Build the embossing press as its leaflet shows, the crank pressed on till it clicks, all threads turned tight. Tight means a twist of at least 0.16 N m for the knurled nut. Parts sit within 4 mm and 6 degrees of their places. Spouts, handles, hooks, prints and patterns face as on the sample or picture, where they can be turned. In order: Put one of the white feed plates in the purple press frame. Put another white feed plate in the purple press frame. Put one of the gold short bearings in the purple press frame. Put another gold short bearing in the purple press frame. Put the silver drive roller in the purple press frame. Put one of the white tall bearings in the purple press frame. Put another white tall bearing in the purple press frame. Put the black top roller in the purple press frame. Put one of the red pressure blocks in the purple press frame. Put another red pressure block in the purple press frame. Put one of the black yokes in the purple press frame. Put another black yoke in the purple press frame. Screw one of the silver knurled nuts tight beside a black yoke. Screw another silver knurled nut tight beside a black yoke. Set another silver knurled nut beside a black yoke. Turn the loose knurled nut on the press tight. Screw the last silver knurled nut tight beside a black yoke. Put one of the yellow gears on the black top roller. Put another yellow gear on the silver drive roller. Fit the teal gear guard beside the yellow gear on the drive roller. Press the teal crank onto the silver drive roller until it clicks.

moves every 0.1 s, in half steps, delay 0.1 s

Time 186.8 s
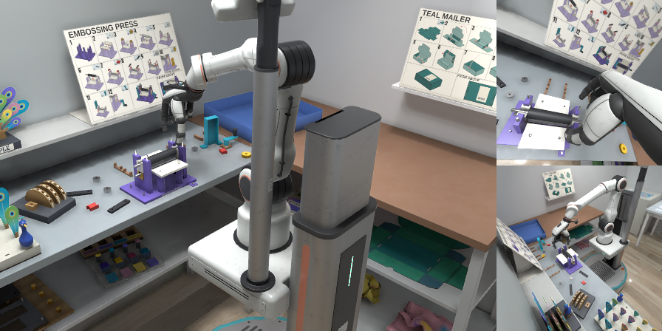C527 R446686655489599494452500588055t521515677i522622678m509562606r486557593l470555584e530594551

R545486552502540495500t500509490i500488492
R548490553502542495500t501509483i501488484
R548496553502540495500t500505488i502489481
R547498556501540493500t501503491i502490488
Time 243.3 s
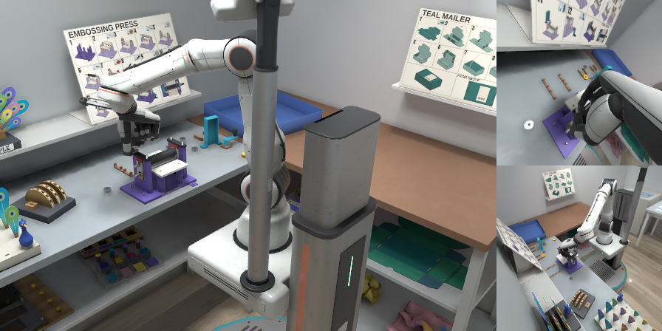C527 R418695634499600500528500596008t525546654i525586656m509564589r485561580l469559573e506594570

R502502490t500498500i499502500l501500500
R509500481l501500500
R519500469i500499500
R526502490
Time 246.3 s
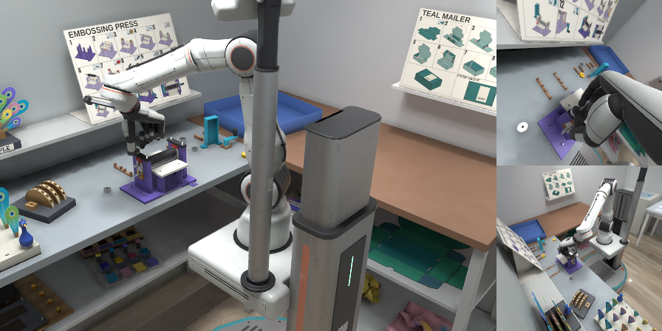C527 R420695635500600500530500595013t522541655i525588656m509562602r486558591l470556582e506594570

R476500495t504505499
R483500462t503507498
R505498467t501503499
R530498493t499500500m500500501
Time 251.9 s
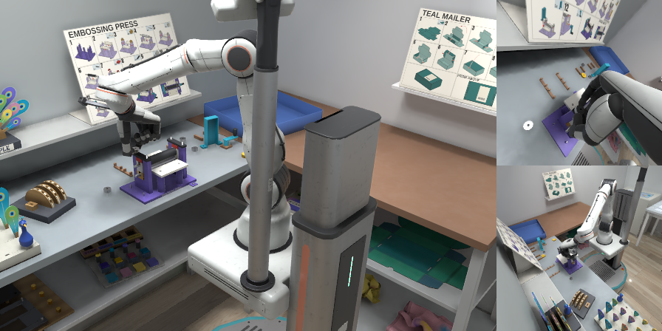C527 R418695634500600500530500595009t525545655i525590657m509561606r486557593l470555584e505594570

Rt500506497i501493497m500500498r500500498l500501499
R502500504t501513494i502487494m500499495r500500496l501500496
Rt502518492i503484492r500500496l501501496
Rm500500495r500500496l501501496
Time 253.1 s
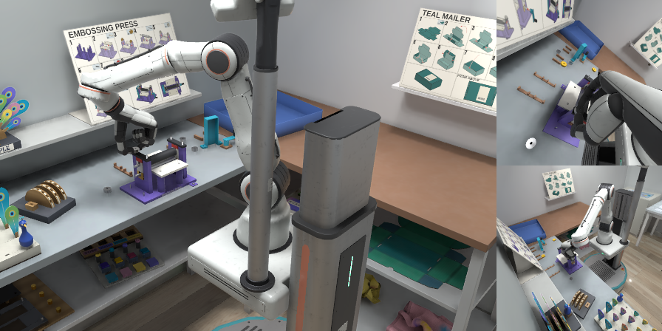C527 R418695634499600501574500567005t523546654i526585655m509561591r486558581l470558574e490598576

R503498501498576501500t505518492m500502498r500502498l500501499
R503498501498574501500
R501498502498576501500
R501498502498574501500
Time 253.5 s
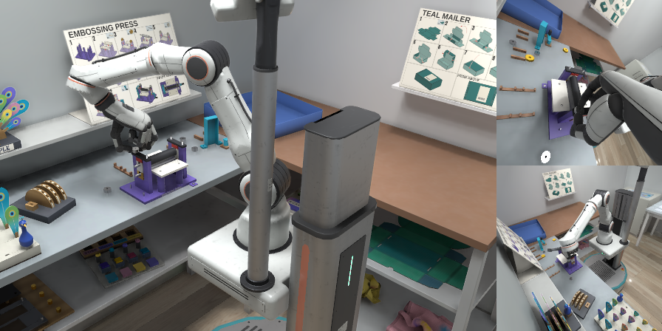C527 R418695634500600501599500517007t523546654i526585655m509563589r486560580l469560572e479605583

R501498502498576501500
R501498502498576501500
R500498500498574501500
R501498502498574501500
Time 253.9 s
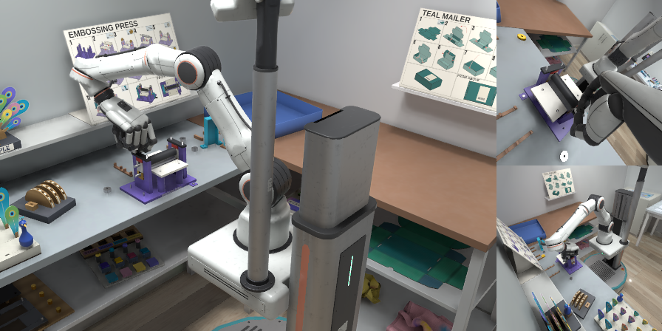C527 R418695634500600501592500462006t524547654i526586655m509564589r486560579l469560572e473610592

R501498502499574503500
R501498502499576503500
R501496502499572503500
R501496502499558503500
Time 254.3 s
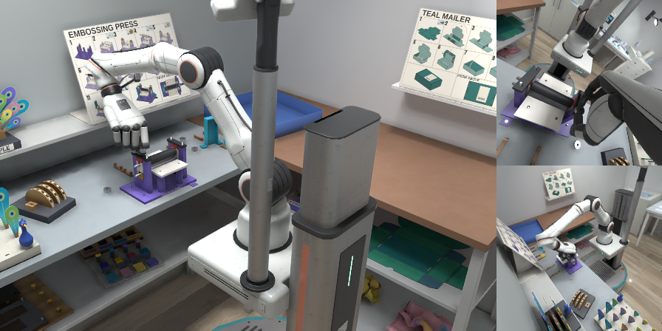C527 R417695634501600501559500419006t524547654i526586655m509564589r486560579l469560572e475612598

R500496500499538503500
R500496500499522503500
hold
hold
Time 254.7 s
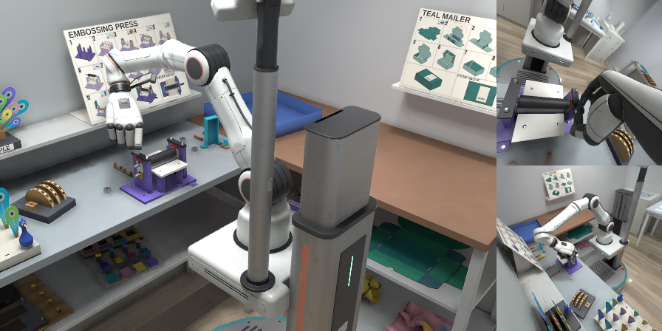C527 R417695634501600500531500405006t524547654i526586656m509564589r486560579l469560572e479610599

R499496498502508504500
R499496498502514504500
R499496498499516503500
R499496498499516503500
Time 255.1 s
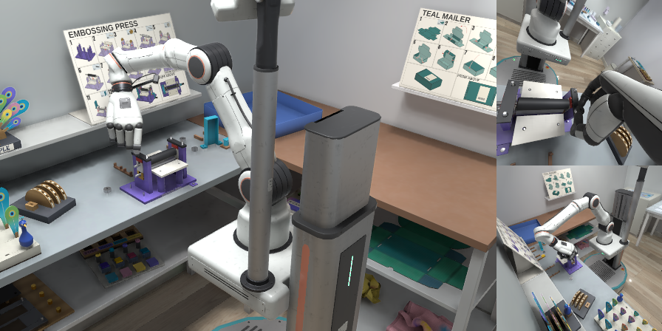C527 R417695634500600500525500403006t524547654i526586656m509564589r486560579l469560572e481609599

R499496498501512502500
hold
hold
R501494497t504513495i501489495
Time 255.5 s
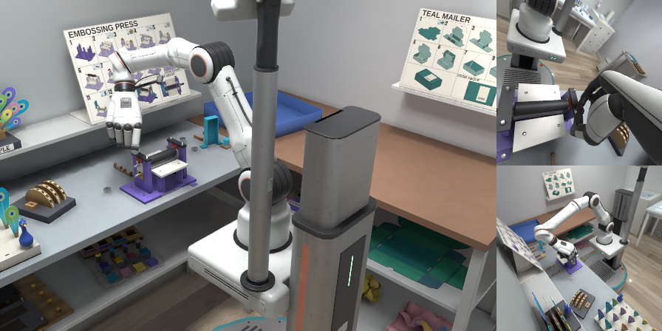C527 R417695634499600500518500402006t524547654i526586656m509564589r486560579l469560572e482608599

R501492497502496499500t501504498i500496498
R501494497502478499500t500499500i500501500
R502496495500458500500t500499500
R503498497502434499500t500499500i500502500
R503500497502416499500t500499499i500502499
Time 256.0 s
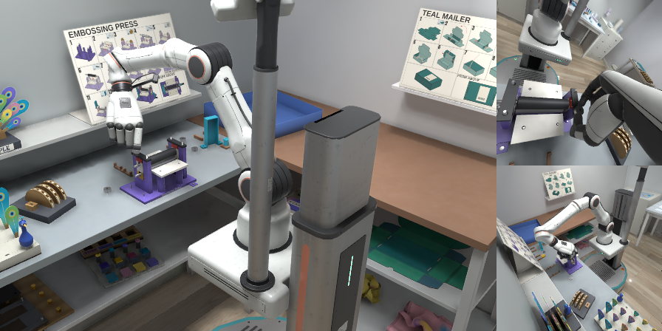C527 R417695634499600500533501406009t524545655i525587656m509564589r486560579l469560572e480609599

R502500495501404497500t499499499
R503500497503400497500i500501500
R504500498503398497500
R504500500503398497500t501502501i499500501m500498512r500497510l501496509
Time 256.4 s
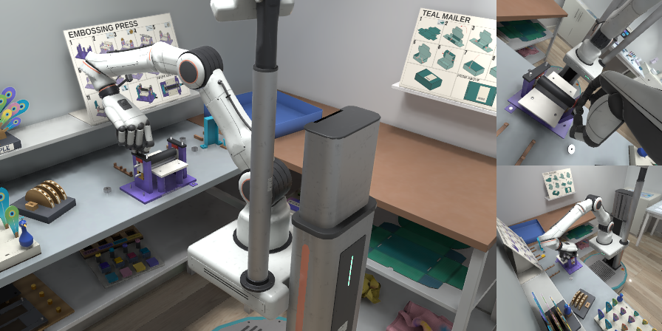C527 R418695634498600500585502447011t523543654i525589655m509564589r486560579l469560572e474610594

R504498500503414497500i500496501m499498517r500497514l501496512
R504498500503436497500t501500501
R504498500502464499500i500495500r500500505
R504498498502486499500t501505498i501496498m500501500r500500501l501500500
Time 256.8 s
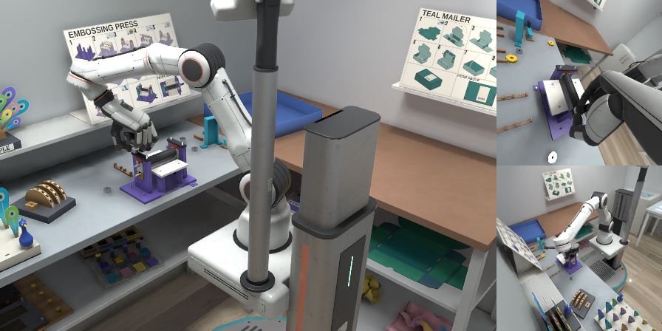C527 R418695634499600500600501507009t524544655i525587657m509561605r486557592l469555584e477606585

Rt501513495i502490495m500500496r500500496l501501497
Rt502519491i503484491m500500495l501501496
R503498501500500500500t502518492m500500495r500500496l501501496
Rt502518492i503484491m500500495r500500496l501501497
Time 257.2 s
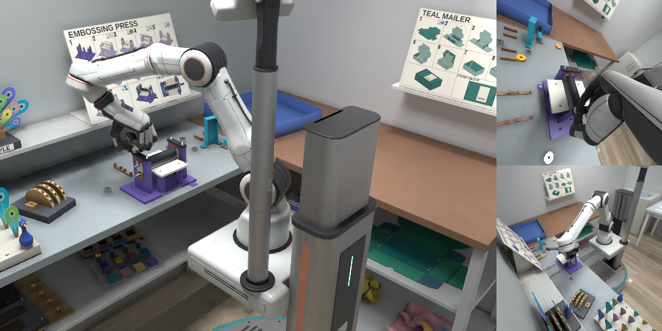C527 R418695634500600501599500513005t524546654i526585656m509561602r486557590l470556581e478605584

R503496501500508500500m500500496r500501496l501501497
R504496500500526500500m500500496r500501496l500501497
R505496502498544501500m500500496r500501496l500500497
R504496500498560501500m501500496r500501496l500501497
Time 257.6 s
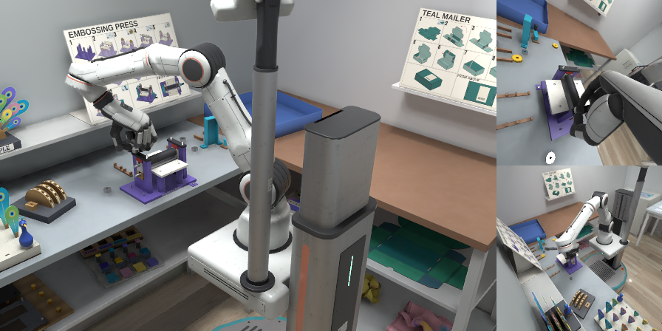C527 R418695634500600501600500505005t523547654i526585656m509561596r486558585l470558577e477606585

R503496501498572501500m501501496r499501496l500501497
R502496499498576501500
R502496499498576501500t507518493i502484492m500502498r499502498l500501498
R502496499498576501500
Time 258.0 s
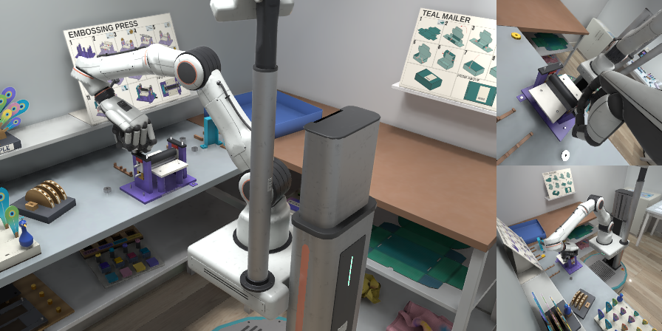C527 R418695634500600500590500457005t519547654i526585656m510562591r486559581l469559573e473611592

R501496497498568501500t510518493m500501499r500502499
R501496497498550501500
R504498505499532503500
R507498506499526503500
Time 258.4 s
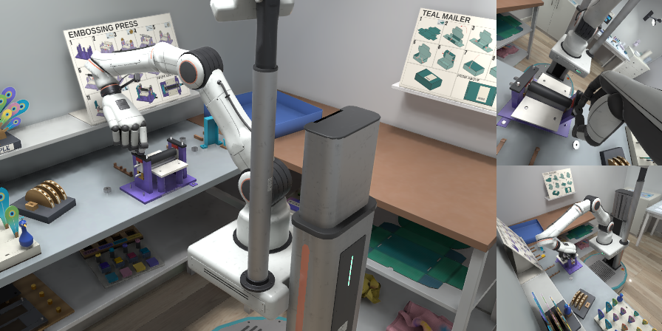C527 R417695633501600500561499421006t520546654i525584656m510564589r486561580l469560572e475612597

R506498504499524503500
R506498504501526502500
R506498504501526502500t510519491
R507498506499528503500
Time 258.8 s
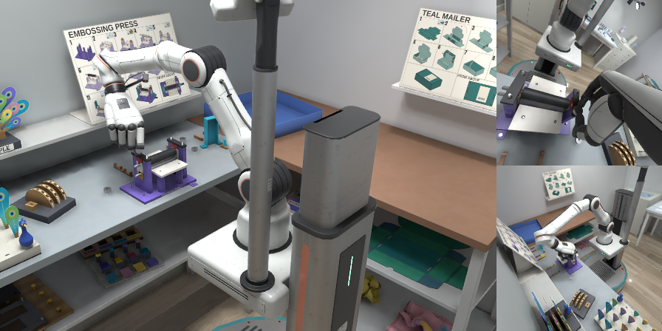C527 R417695633501600500545500411006t519546654i525584656m510564589r486561580l469560572e477611599

R506500504499526503500
hold
hold
R502498499500498500500
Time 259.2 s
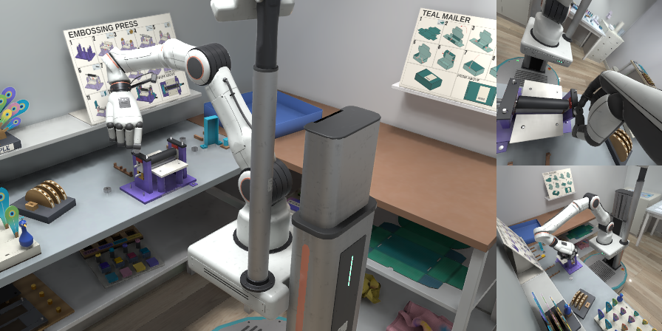C527 R417694634500600500531500405006t519547654i525585656m510564589r486561580l469560572e480609599

Rt511519492
hold
hold
hold
Rt505510496i501492496
